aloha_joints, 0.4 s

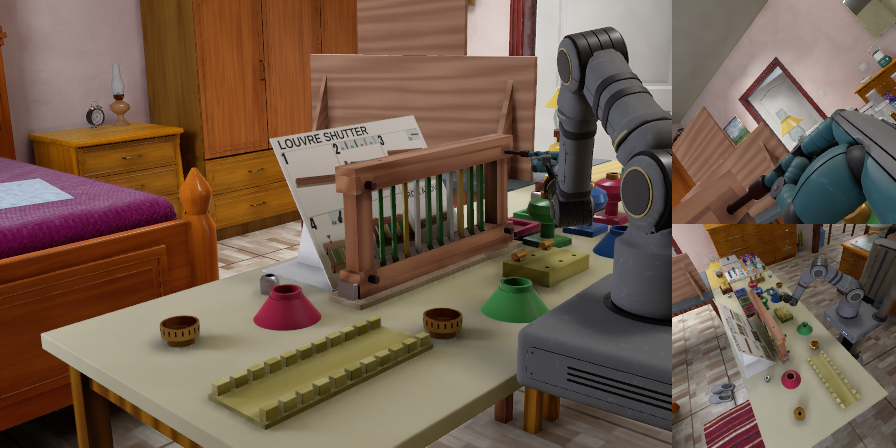R joints 35 47 -13 110 9 -79 88, 464 -408 209, 96 -24 12, -26 -93 26, 0, tips 17 37 68, 14 41 105, 5 36 62. Torso joints 520. Base. Camera -262 1007 479, 64 -72 -25, -75 -66 -3
[0.607, 0.824, -0.226, 1.916, 0.164, -1.387, 1.530, 0.00, 0.017, 0.037, 0.068, 0.014, 0.041, 0.105, 0.005, 0.036, 0.062, 0.520, 0.000, 0.000, 0.000]

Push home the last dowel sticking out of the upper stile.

[0.600, 0.832, -0.219, 1.892, 0.170, -1.369, 1.519, 0.00, 0.018, 0.037, 0.067, 0.014, 0.040, 0.105, 0.005, 0.036, 0.063, 0.520, 0.000, 0.000, 0.001]
